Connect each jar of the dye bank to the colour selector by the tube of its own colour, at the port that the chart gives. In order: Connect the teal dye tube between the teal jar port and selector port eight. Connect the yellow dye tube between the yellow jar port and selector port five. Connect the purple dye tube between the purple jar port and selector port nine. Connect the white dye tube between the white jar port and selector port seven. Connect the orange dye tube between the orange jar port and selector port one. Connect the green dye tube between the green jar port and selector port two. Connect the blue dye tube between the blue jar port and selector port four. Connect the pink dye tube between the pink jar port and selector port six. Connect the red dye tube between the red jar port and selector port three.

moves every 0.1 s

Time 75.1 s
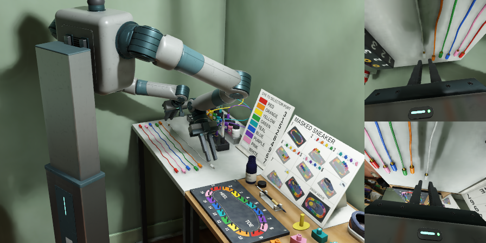C523 R531739703525575439593500538021e552643684 L477739826471575559410500456021e413671788

R500510500 L499511499
R500512500 L499513499
R499512500 L499513499
R499511499 L499512499
R499508499 L499508499
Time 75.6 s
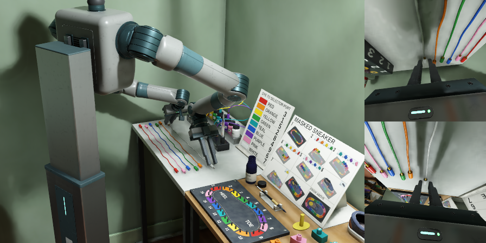C523 R531744703525575439593500538021e550646684 L477745826471575559410500456021e414672785

R499505500 L499504499
L499501500
L499500500
hold
R499499499500500500479 L499499499500500500479
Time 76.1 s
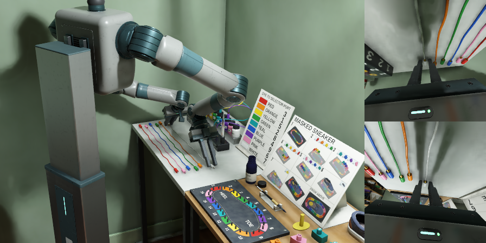C523 R531746703525575439593500538021e549647685 L477746826471575560410500456021e415673785

hold
hold
hold
hold
hold
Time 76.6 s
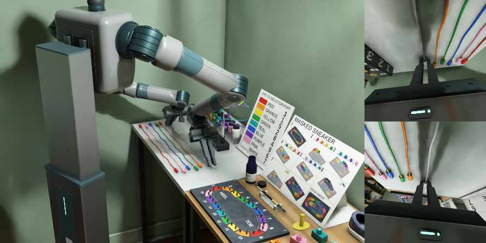C523 R531746703525575439593500538013e549647684 L477746826471575559410500456012e415673785

R499499500
hold
hold
R498491502502502499500 L500491498499499498500
R497482505504504498500 L501483496498497496500
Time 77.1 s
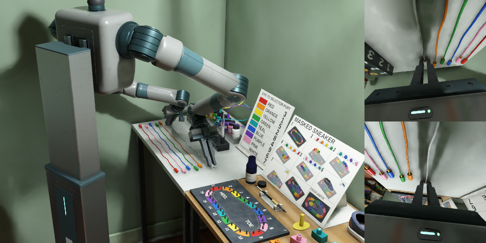C523 R531745704525576439593499537013e550647684 L477745826471576559410500456011e414673785

R497471510510509495500 L504473494496493492500
R496466513514514492500 L507469492493489488500
R495466517518518491500e517479485 L509469492491486484500
R495468518520519490500 L510472491490485483500
R496471519521520490500 L510475491490485482500
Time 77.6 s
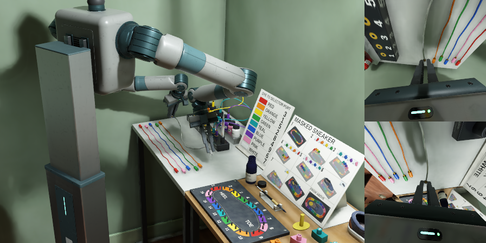C523 R529731711523586454597481512013e557639678 L481732822479587545421512440011e410671789

R496473520522520490500 L510476492490484482500
R497474520522520491500 L509477493490484481500
R497474521522520491500 L510476493490485481500
R497473523522520491500 L510475492489485481500
R497472524522520492500 L511473491489485480500
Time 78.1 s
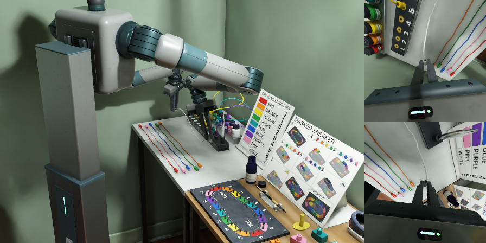C523 R528719721525594478591469473013e561635670 L486722819498596526443521420011e405673789

R498470525523520492500 L511471491489485479500
R500468526523520493500e504494493 L510470491490486479500
R501466528524519493500e504493496 L511467491490486479500
R502464531524519494500 L512465490489486478500
R505462533524519494500 L515463491489486478500
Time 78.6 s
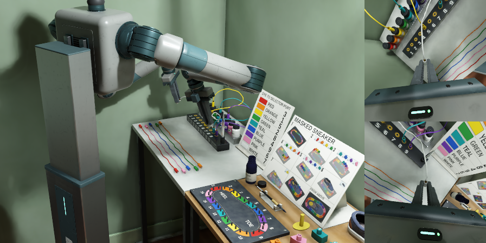C523 R529704733532595504574477437013e562632667 L492708815526596513470521407011e400678785

R509461536523519494500 L516462491489486477500
R514461538523519493500 L521462492489486477500
R520461541523520493500 L524463493489486477500
R531463546523520492500e498495514 L531466496490487477500
R541468549521520491500e498494517 L538471498491487477500
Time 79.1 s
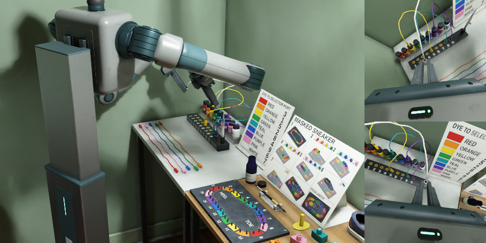C523 R538688752547585524549498413013e562631671 L503692812556583506497510401011e401683778

R551478549517520489500e495497522 L543480502492488479500
R555492547513521488500e491503527 L543489503494489481500
R552515540507522487500e483512535 L535500503496491485500
R544535532503521486500e475522540 L524509502497493489500
R529553520499518488500e470530538 L511519500499495494500
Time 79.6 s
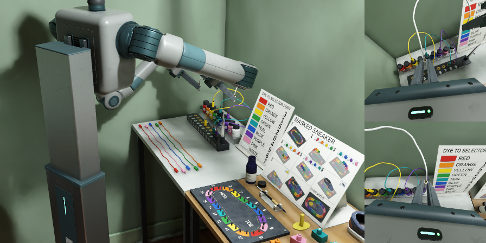C523 R561692771568572516518505402013e557634684 L519690813573568509512500401011e407686768

R516561511497514490500e468534532 L501526498500497497500
R506559503497509493500e471531523 L495529496
R501551499498505496500e476527514 L494528496
R499537498e484518507 L495522497
R499525498 L497515498
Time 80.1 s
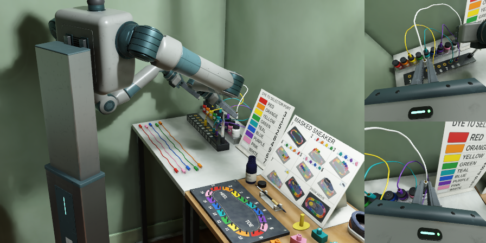C523 R564714773575566505506500400013e545646694 L518702812574567510514500401011e403690762

R499512498500500500500 L498507499
hold
R499500499
hold
hold
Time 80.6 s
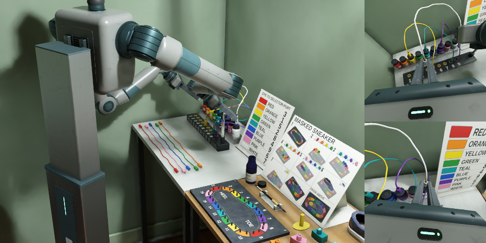C523 R564716772575566505506500400013e544647694 L518703812574567511514500401011e402690761

hold
hold
hold
hold
R499502499
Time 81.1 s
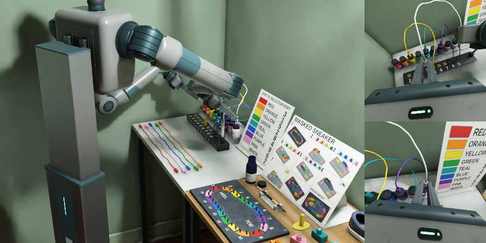C523 R564716772575566505506500400013e544647694 L518703812574567511514500401011e402690761

R499505499499500500500
R499507499
R499507500
R499507500
R499508500
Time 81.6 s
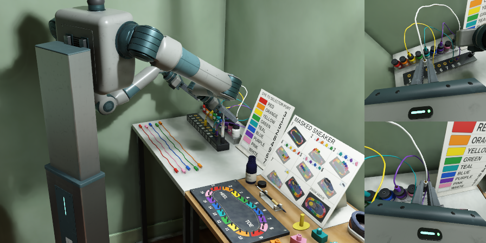C523 R564720772575566504506499400013e543649694 L518703812574567511514500401011e402690761

R499509499
R499511499
R499513499
R499514499
R500513499
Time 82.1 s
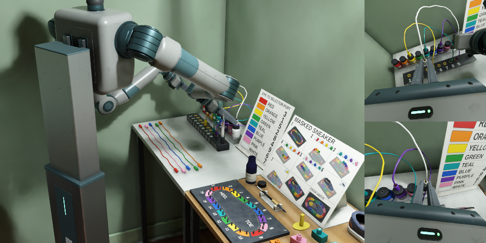C523 R564722772576565504506500400013e541651695 L518703812574567511514500401011e402690761

R499512499
hold
R499511499
R499507499
R499503499
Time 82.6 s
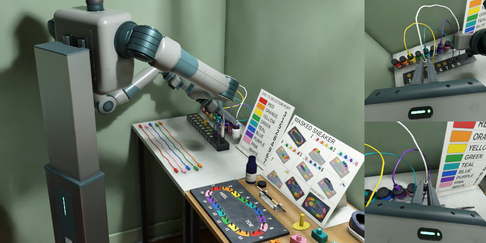C523 R564722772576564504505500400013e541651695 L518703812574567511514500401011e402690761

R499500499e505495499
R499498499
hold
hold
hold
R499498499500500500510
